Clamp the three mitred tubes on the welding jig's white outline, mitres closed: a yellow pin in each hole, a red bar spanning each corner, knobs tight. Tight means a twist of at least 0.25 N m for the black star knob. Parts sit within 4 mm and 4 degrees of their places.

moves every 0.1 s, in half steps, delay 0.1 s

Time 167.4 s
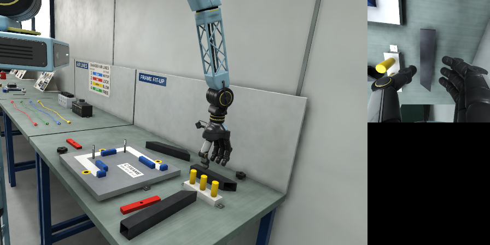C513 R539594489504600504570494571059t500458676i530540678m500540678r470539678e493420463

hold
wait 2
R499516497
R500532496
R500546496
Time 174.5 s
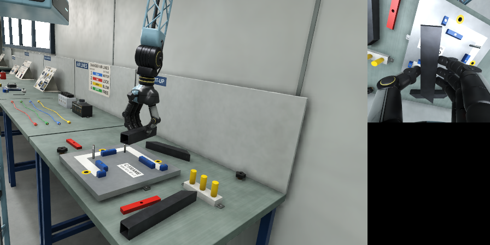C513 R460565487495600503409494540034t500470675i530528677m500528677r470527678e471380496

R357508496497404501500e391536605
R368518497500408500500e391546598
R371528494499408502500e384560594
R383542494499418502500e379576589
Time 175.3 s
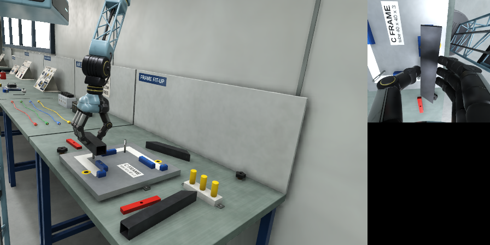C513 R413580485496600496425494435034t500470675i530528677m500528677r470527677e425404535

R496522498
hold
hold
hold
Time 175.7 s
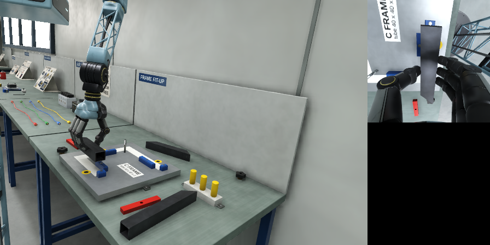C513 R412585485496600496427494432034t500470675i530528677m500527677r470527677e421412538

hold
hold
hold
R496514495
R492536494
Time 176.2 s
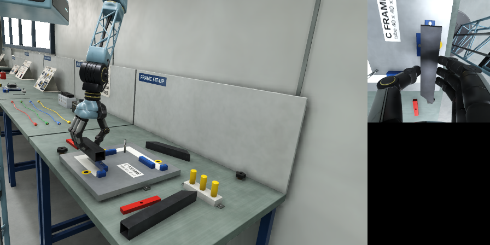C513 R412585485496600496427494432034t500470675i530528677m500527677r470527677e421411538

R494552494
R498552499
R504540497
R508526498e513526498
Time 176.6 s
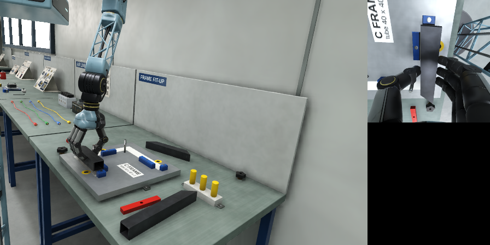C513 R411596485496600496427494432034t500470675i530528677m500527677r470527677e419422539

R514510496
R515502497
R511496497
R508496498
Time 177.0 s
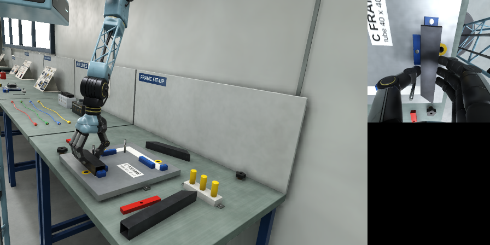C513 R413599484495600496427494432034t500471675i530528677m500528677r470528677e422426539

hold
hold
R504498497t500512496i500493498m500493498r500492498
R501496498t500499500i500499500m500499500r500499500
Ri500501500m500501500r500501500
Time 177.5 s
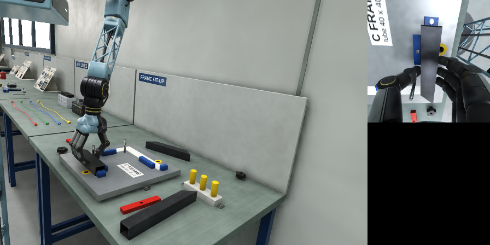C513 R413599484495600496427494432035t500470675i530528678m500528678r470528677e423426539

R503496499
Rt500500499i500501500m500501500r500501500
Rt500499500i500501500
Rt500495500i500505500m500505500r500504500
Rt500493501i500507500m500507500r500507500
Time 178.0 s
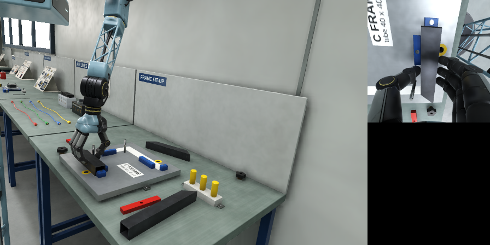C513 R413598484496600496427494432039t500468675i530530678m500530678r470530678e422426539

hold
Ri500503500m500503500
Rr500501500
hold
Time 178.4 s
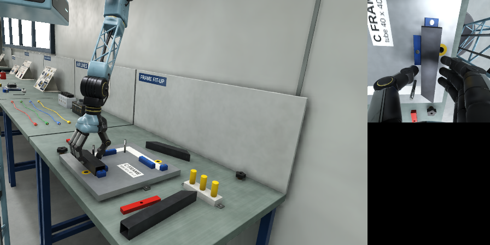C513 R413598484496600496427494432052t500462676i530537678m500537678r470537678e422426539

hold
R501482498t500497500i500502500m500502500r500502500
R507464495500504500500i500503500m500503500r500503500
R530456478500514500500t500497500
R555460457500528500500
R582470440500540500500e606484455
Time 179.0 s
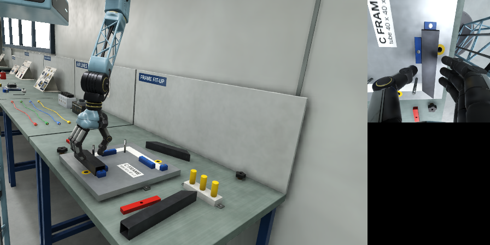C513 R415593483496600496424494435056t500460676i530539678m500539678r470539678e425421537

R595478429500548500500e593496457
R599486421500552500500e580510461
R599492421500554500500e570520463
R602498423500552500500e564522466
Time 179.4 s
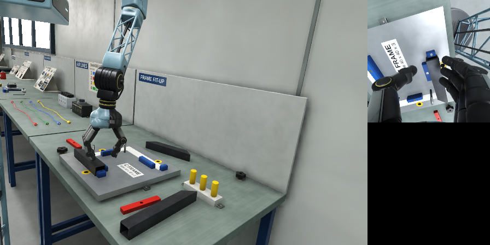C513 R433588469495600498408494462057t500459676i530539678m500539678r470540678e445419529

R603502423500552500500e556530469
R602502423500552500500e545542472
R601504422500552500500e534552480
R599506426499552497500e526558482
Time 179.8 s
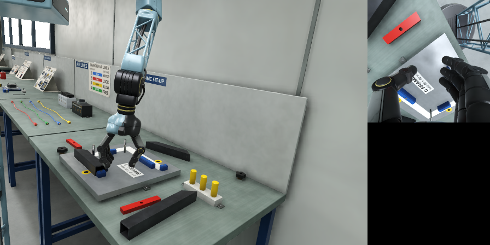C513 R451588455494600500400494493057t500459676i530540678m500539678r470540678e457425521

R598508428499550497500e552542458
R596510427499550497500e585518426
R599512426501550498500e603496405
R593518428500548500500
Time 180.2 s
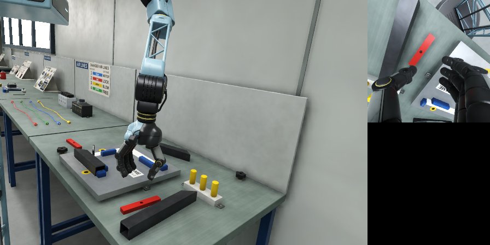C513 R473589439494600502406494533057t500459676i530540678m500539678r470540678e469432512

R588516434500544500500
R569518448498536499500
R548518462499526497500
R524512481
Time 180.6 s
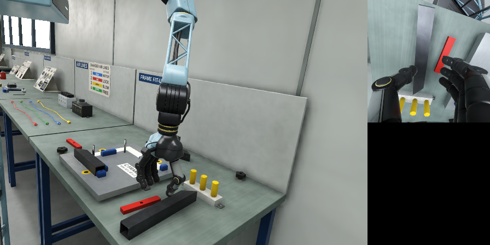C513 R490593425495600504421494561057t500459676i530540678m500539678r470540678e487431492

R507504495500504500500
hold
hold
hold
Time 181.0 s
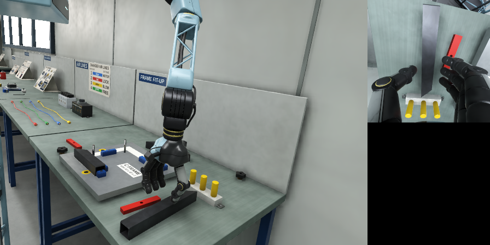C513 R493594423495600504424494565057t500459676i530540678m500539678r470540678e489432488

hold
hold
hold
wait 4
R496516495
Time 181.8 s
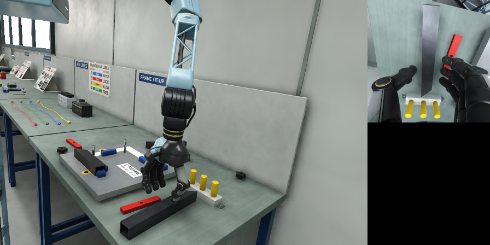C513 R493594423495600504424494565057t500459676i530540678m500539678r470540678e489432488

R492532494
R490544493
R494544494
R496540498
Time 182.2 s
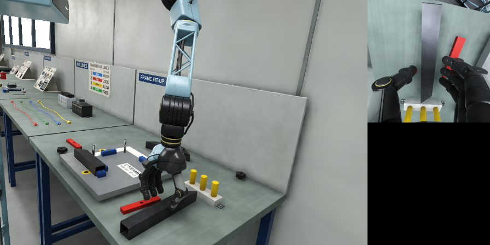C513 R492600422495600504424494565057t500459676i530540678m500539678r470540678e490437487

R498528499
R500514500
R500504500
hold
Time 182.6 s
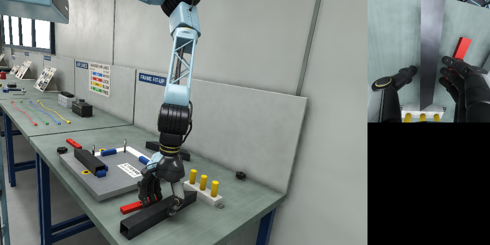C513 R492606421495600504424494565057t500459676i530540678m500539678r470540678e490442486

hold
Rt500503500i500497500m500497500r500497500
Rt500507500i500493500m500493500r500493500
R500500500500502500500t500510500i500490500m500490500r500490500
Rt500512500i500489500m500489500r500489500
Rt500503500i500499500m500499500r500499500
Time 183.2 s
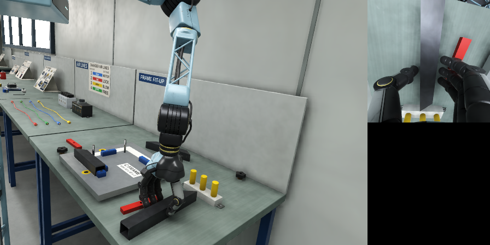C513 R492606421495600504424494565050t500462676i530536678m500535678r470536678e490442486

Rt500510497i500495499m500495499r500496499
Rt500519493i500492497m500491497r500492497
Rt500527489i500487496m500487496r500487496
hold
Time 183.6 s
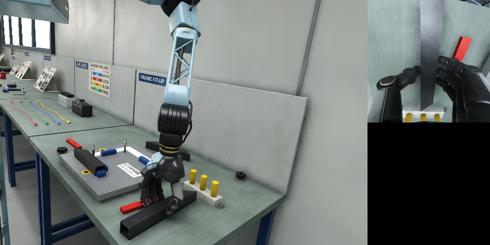C513 R492606421495600504425494566036t500470675i530529677m500528678r470529677e490442486

Rt500526491i500487497m500486497r500487497
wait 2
R499478502m500487496
R496454507500496500500
R493430530499486497500
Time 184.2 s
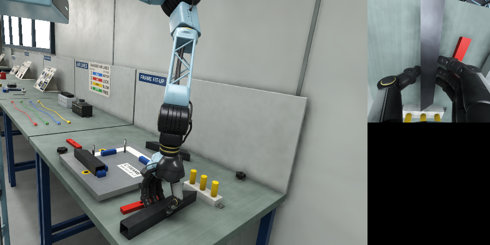C513 R492605421495600504425494566034t500471675i530528678m500528678r470528678e490442486

R482414559500474500500e451430574
R473420592500462500500e430430596
R467436612500454500500
R463456619500450500500
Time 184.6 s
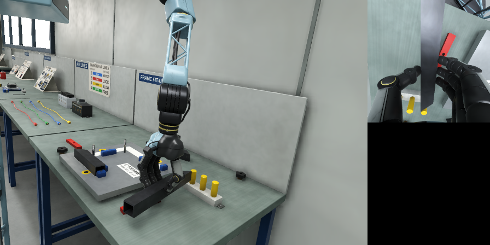C513 R489591432495600503415494553034t500471675i530528678m500528678r470528678e482429499

R464464622499448502500
R463472623499448502500e395458586
R462478625500448500500
R462482625500448500500
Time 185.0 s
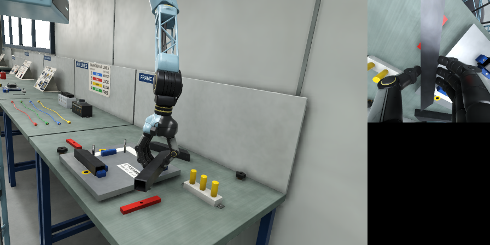C513 R482584457494600501402494519034t500471675i530528678m500528678r470528678e462420518

R462484625500446500500
R464486626500446500500e395470552
R462490625502448501500e401476545
R461494627502448501500
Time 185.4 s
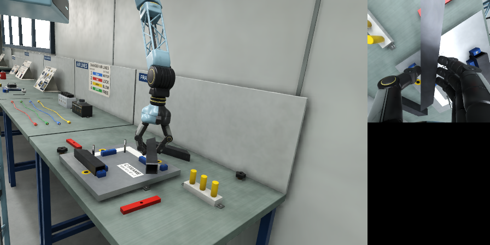C513 R474582482494600498402494482034t500471675i530528678m500528678r470528678e440414531

R464496626502448501500
R464500617500450500500
R467502607501454498500e424504523
R475506584501464498500
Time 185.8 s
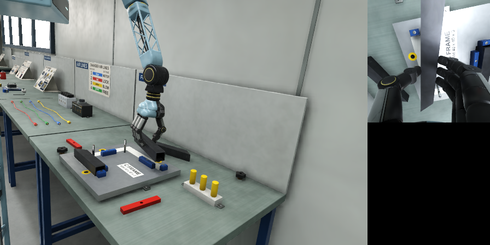C513 R467582507495600496415494448034t500471675i530528678m500528678r470528678e423411537

R483508557503476499500
R493504526502488501500
hold
R501494498
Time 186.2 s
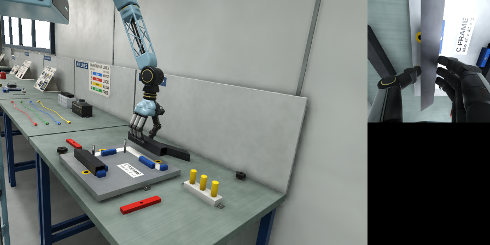C513 R463585520496600496427494432034t500471675i530528678m500528678r470528678e414413540

hold
hold
hold
hold
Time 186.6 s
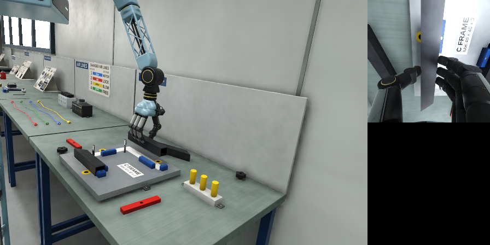C513 R463585520495600496427494432034t500471675i530528678m500528678r470528678e415413540

hold
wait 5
R499514493
R497534489
R497550489498500499500
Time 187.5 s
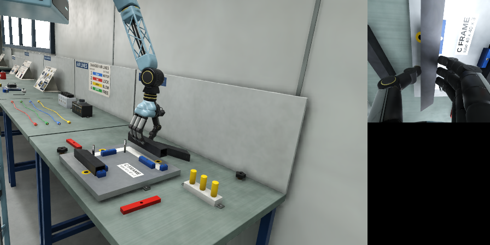C513 R463587520495600496427494432034t500471675i530528678m500528678r470528678e415414540

R499550497
R500540496
R500524491
R502508488
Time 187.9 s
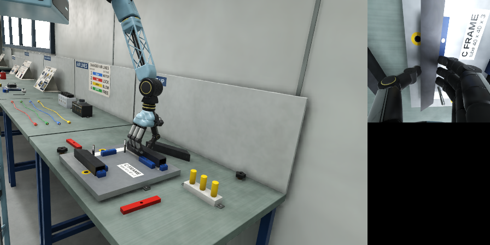C513 R463597519496600495427494432034t500471675i530528678m500528678r470528678e417424540

R502498483
R500496487
hold
R501496489500500500500
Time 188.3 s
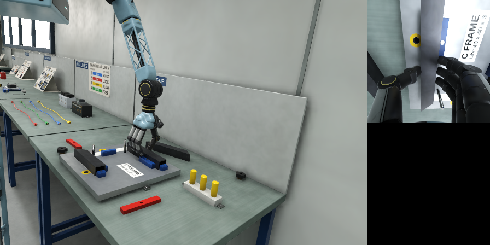C513 R463598517496600496427494432034t500471675i530528678m500528678r470528678e418426540

hold
hold
hold
R501500494t500513496i500493498m500493498r500493498
R500498496t500501500i500499500m500499500r500499500
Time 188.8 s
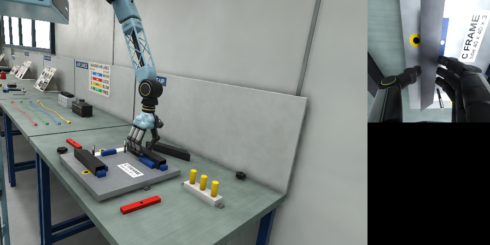C513 R463598517496600496427494432034t500470676i530528678m500528678r470528678e418425540

Rt500499500i500501500m500501500r500501500
hold
Rt500500499i500501500m500501500r500501500
Ri500502500m500502500r500501500
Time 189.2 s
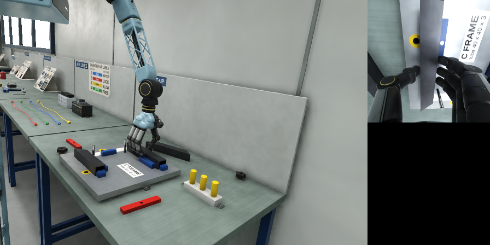C513 R463598517496600496427494432038t500468676i530529678m500529678r470529678e418425540

Rt500496500i500505500m500505500r500505500
Rt500493500i500507500m500507500r500507500
Rt500492500
Rt500496500
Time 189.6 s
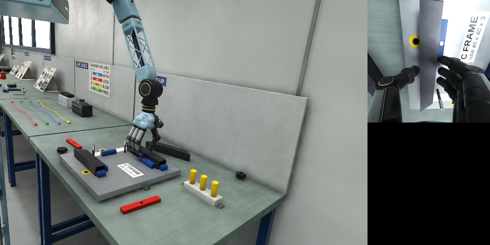C513 R463598517496600496427494432047t500464676i530534678m500534678r470534678e418425540

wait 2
Rt500501500i500499500m500499500r500499500
Rt500505500i500495500m500495500r500495500
Rt500508500i500492500m500492500r500492500
Rt500511500i500489500m500489500r500489500
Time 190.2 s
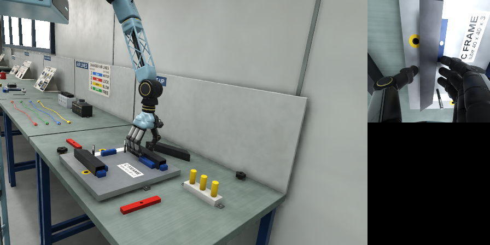C513 R463598517496600496427494432048t500463676i530534678m500534678r470534678e418425540

Rt500505500i500495500m500495500r500495500
Rt500499500i500495500m500495500r500495500
Rt500509498i500496499m500496499r500497499
R500500500t500520493i500491497m500491497r500491497
Rt500530489i500487496m500487496r500487496
Rt500528489i500487496m500487496r500487496
